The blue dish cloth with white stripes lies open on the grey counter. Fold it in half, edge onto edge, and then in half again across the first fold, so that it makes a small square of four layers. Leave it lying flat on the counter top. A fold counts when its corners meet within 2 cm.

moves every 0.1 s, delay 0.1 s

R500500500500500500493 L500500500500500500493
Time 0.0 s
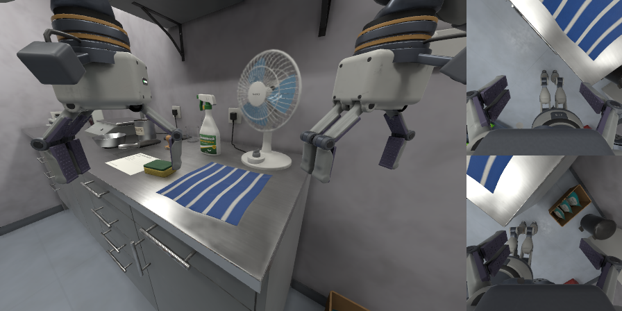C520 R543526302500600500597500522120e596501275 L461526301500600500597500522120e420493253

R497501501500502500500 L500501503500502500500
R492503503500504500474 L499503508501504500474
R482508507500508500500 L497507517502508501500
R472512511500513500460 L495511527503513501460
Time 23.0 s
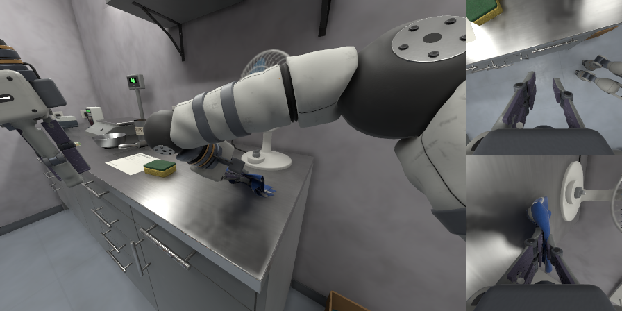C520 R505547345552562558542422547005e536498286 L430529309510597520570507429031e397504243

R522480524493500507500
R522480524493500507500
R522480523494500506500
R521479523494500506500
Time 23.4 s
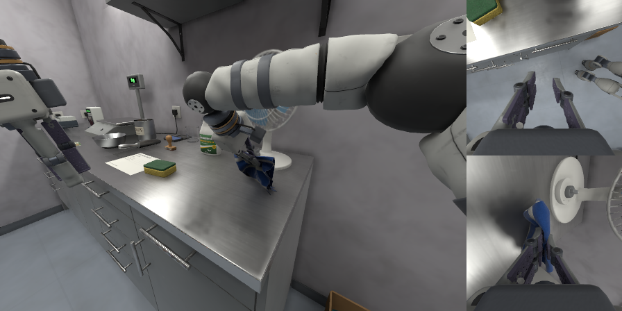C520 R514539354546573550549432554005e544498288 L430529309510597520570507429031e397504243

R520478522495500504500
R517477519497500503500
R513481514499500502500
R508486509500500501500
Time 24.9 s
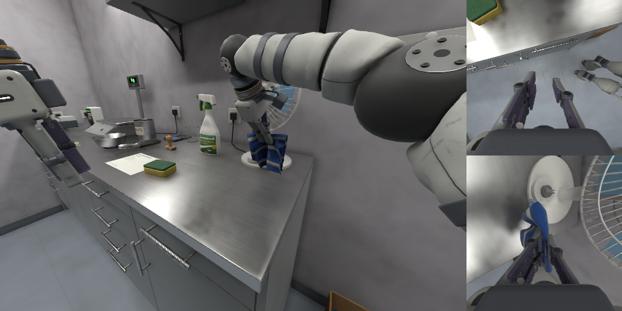C520 R523527365540581544554441560005e542500290 L430529309510598520570507429031e397504243

R493502499500499496500
R485505499499499491500
R481507497499499489500
R483511492499500489500
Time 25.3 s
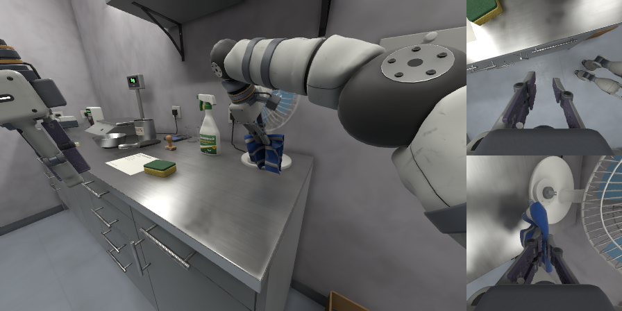C520 R520529364545578544549437560005e538502290 L430529309510598520570507429031e397504243

R491512486500500491500e500499499
R499513482e517492500
R503512480501500498500
R504511479502500499500
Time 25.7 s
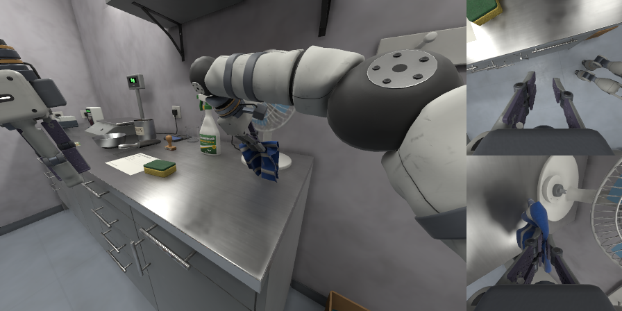C520 R517533360553573544542433560005e535502289 L430529309510598520570507429031e397504243

R503511478502500500500
R502510479502500501500
R502509480502500502500
R501507485502500501500
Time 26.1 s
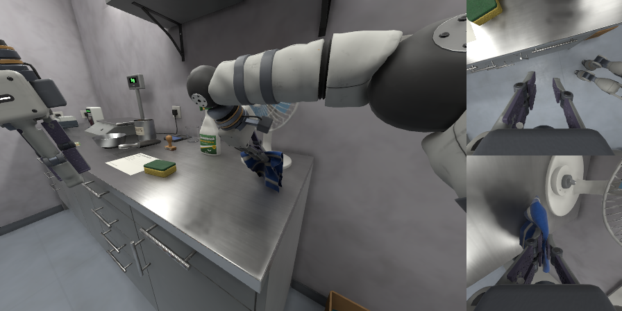C520 R518537351553570547542430558005e544497288 L430530309510598520570507429031e397504243

R501505490501500501500
R500503495
hold
hold
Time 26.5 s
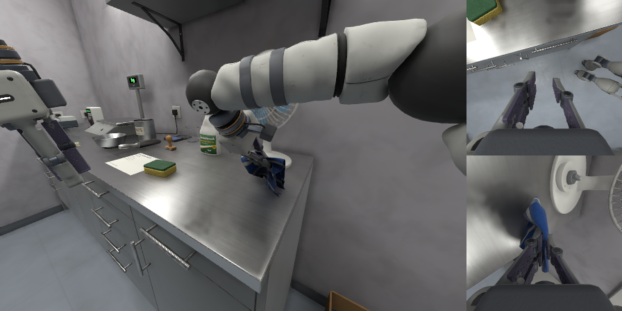C520 R518539347552570549542429557005e547495286 L430530309510598520570507429031e397504243

hold
hold
R498501497501500500500
R495503493502500500500
R491505487503501500500
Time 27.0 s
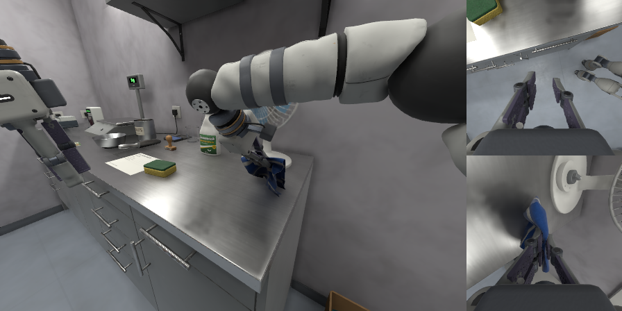C520 R518539347552570549542429557005e547495286 L430530309510598520570507429031e397504243

R488507482504501501500e497498497
R485510478506500500500e494498497
R483512477506500500500
R482513477506500499500
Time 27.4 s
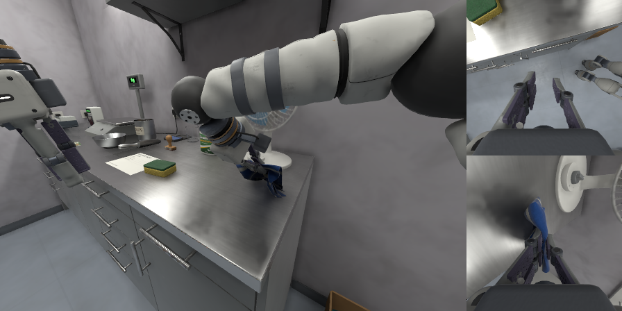C520 R514542341552567553543426552005e546494285 L430529309510598520570507429031e397504243

R482514478506500498500
R483516479506500497500
R484517481506500496500
R485517482505500496500
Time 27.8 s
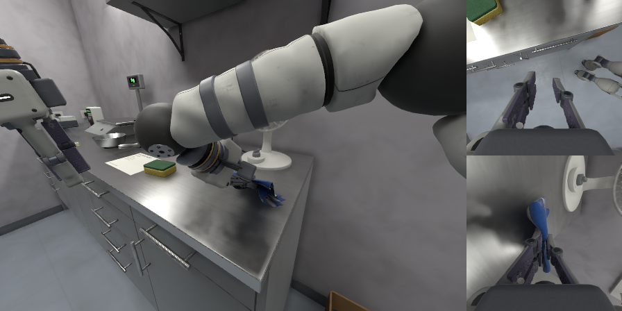C520 R507547332553561559541421545005e539493283 L430529309510598520570507429031e398504243

R485517483504501496500
R487516485504501496500e478509499
R489514489504500496500
R492510492
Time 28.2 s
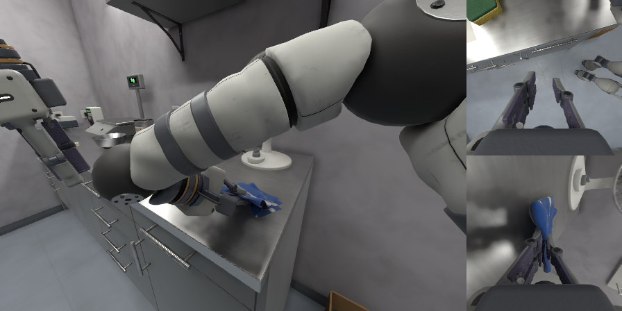C520 R501554325557554562537416539005e530495281 L430529309510598520570507429031e398504243

R495507495501500498500
hold
hold
R500500500
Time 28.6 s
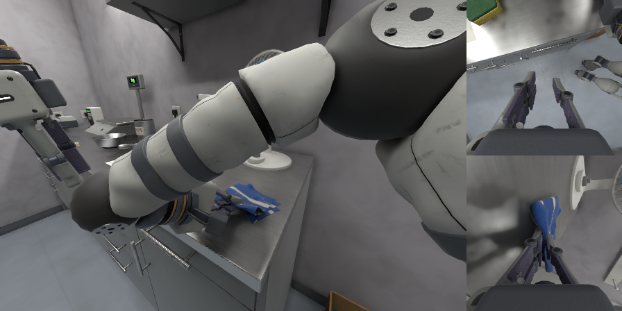C520 R499557323559550564534413537005e525497281 L430530309510598520570507429031e397504243

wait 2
R502495503499501502500 L501500500501501499503
R505489507497503504500 L502499501503501496507
R509478512494505507500 L504498503506501492500
R512471516492508509500 L505498504509500489510
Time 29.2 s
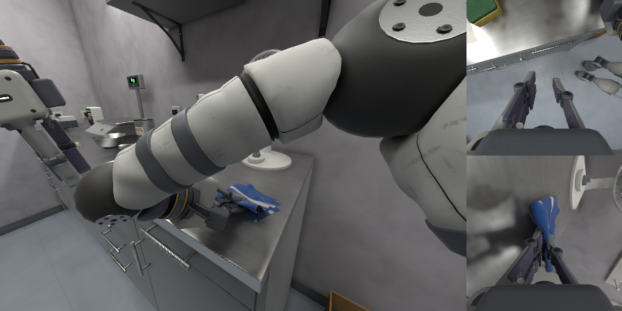C520 R500555324558553562536415538005e527497281 L430529309512597521569507428032e397504243

R513469516491510511500 L508499504511501488500
R510472514492512512500e516500506 L510499503511501488504
R507476510493514513500 L512500503510501488500
R504480508494515512500 L512500503509501488504
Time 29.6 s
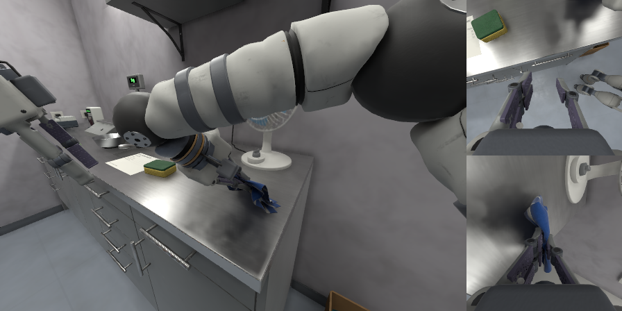C520 R504544330557567548553426542005e535494282 L433529310526591534570506429046e391509238

R503483506495516511500 L513500502509501488500
R501485504495516511500 L513501501509501489503
R501487502496516511500 L514501501509501489500
R500488501496516511500 L515501501509501489503
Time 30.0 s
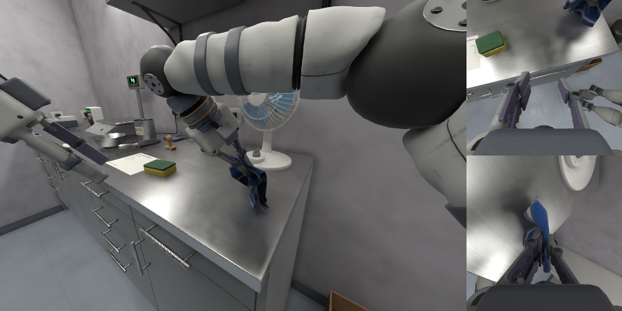C520 R505536332553579530572439534005e534496284 L438529311539581544570505429053e386513234

R500488501497516510500e490504499 L515501500508501490500
R500488501498517510500e486501495 L514502500507501490503
R500489501498517510500e484500491 L514502500507501491500
R500489500499517510500e483500491 L515503500507501491500
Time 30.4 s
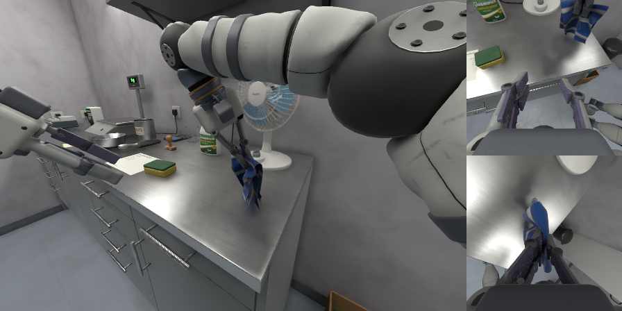C520 R506532333546588514586452519005e530498284 L444529312550569552570503428059e383518230

R499489499500516510500e484501492 L516502499507501492500
R499491499501515508500e484502492 L516502499507500492500
R499493498501513507500e483503492 L516502499506500492500e495512497
R499492498502512507500e486501492 L516503498506501493500
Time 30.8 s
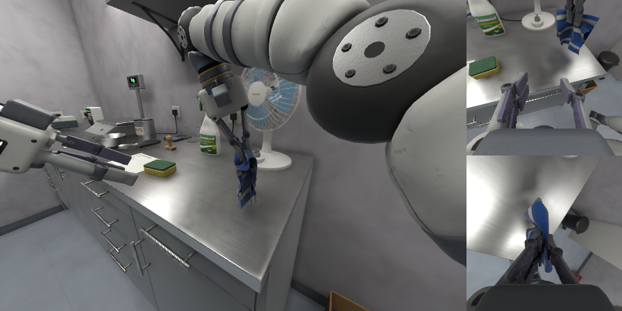C520 R505528333536593504593464500005e524498281 L450530311557558558569503428059e380522228

R499493498502512508500e495499495 L515503498505501493500
R499491498503513508500e506494499 L517502497506501493500
R498489498504515509500e513492501 L520503497506501492500
R498489497503517510500e513492501 L522504497507501492500
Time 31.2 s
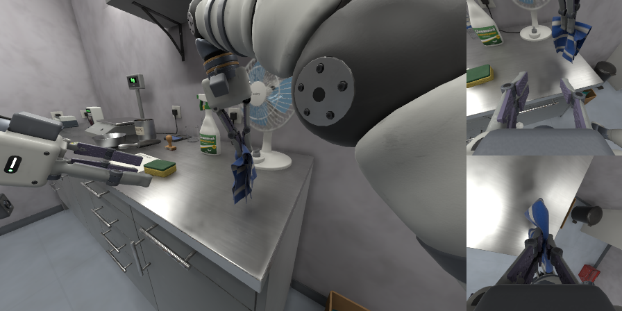C520 R505525332528596502595473486005e522498278 L456531311562549561569502428059e379525227

R499491496502519509500e509494500 L523504496506501492500
R499492496501519509500e507494499 L523504496506501492500
R497491497502518508500e507494498 L523504496506501493500
R497490497502518509500e508490495 L523504496507500492500
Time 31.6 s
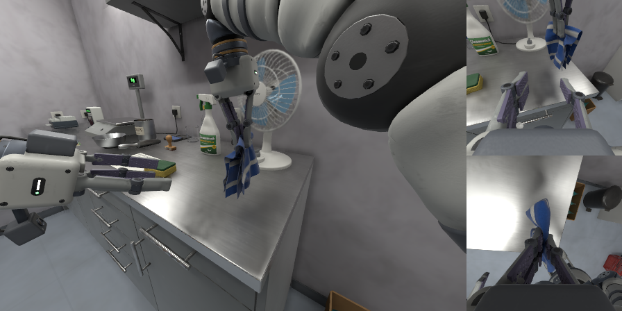C520 R504521330515599500591486460005e526495278 L465533310568536564569501427059e379527227

R497490497503518509500e510486490 L523504496507500492500
R499492496502518508500e516484491 L521504496506501493500
R499493496502515507500e525486497 L519504496505501494500
R498493497502513506500e531490502 L517502497505501494500
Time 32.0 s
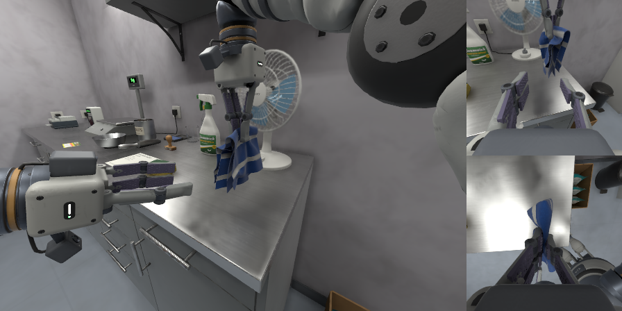C520 R503518329504600501579497439005e530490276 L474534308571523567568501427059e379528230

R498493498503510505500e526494503 L514502498504501495500
R498495498502508504500e518497502 L509501499503500496500
R499497499501504503500 L505501499
hold
